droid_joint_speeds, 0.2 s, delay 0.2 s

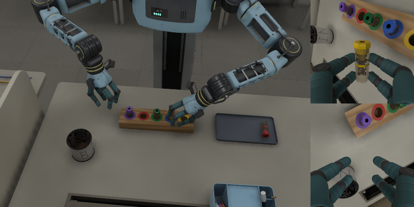R joints 80 56 -81 111 85 -77 -16, 482 -166 180, 17 22 -96, 30 92 26, 36, tips 18 -26 131, 19 26 131, -19 26 131, -19 -26 131. L joints 55 52 -66 107 90 -58 -16, 478 87 135, 13 -62 -78, -46 66 -60, 17, tips 19 16 130, 19 -17 131, -19 -17 131, -19 16 130. Torso joints 668. Base. Camera 1200 158 1052, -64 -13 -75, -20 98 0

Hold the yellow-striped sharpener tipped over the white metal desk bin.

[-0.06, 0.22, 0.12, -0.12, 0.14, 0.18, 0.00, 0.68, 0.000, 0.000, 0.000, 0.000, 0.000, 0.000, 0.000, 0.000, 0.000, 0.000, 0.000, 0.000, -0.09, -0.57, -0.05, -0.25, -0.70, 0.49, 0.59, 0.98, 0.000, 0.000, 0.000, 0.000, 0.000, 0.000, 0.000, 0.000, 0.000, 0.000, 0.000, 0.000, 0.000, 0.000, 0.000, 0.00]
